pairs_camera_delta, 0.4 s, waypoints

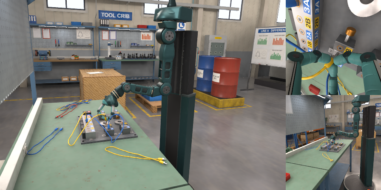R -224 156 1337, -21 96 -17, 97 23 10, 9, tips 0 -15 136, 8 5 133, -12 7 136. Base. Camera 1414, 2 -97 -24

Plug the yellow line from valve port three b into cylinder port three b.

position x=-2 y=+19 z=+2 rotation rx=-0.5 ry=+0.4 rz=-1.7 grip=-9 thumb thumb_x=+0 thumb_y=+6 thumb_z=-5 index index_x=-1 index_y=-1 index_z=+0 middle middle_x=+7 middle_y=-8 middle_z=-7 | base forward=+0 left=+0 turn_left=+0.0
